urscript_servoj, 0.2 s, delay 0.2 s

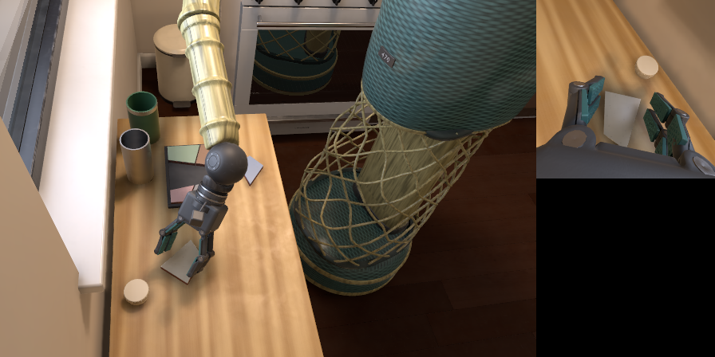R joints 94 10 69 90 52 48 71, 848 226 53, 57 32 -75, 50 -87 0, 76. Torso joints 674. Camera 976 651 925, -36 -49 -79, -88 45 12
servoj([1.6409, 0.1819, 1.1965, 1.5729, 0.9095, 0.8332, 1.2471])
rq_move(83)
set_torso([0.674])

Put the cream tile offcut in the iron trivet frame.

servoj([1.6373, 0.1827, 1.1946, 1.5735, 0.9039, 0.8316, 1.2506])
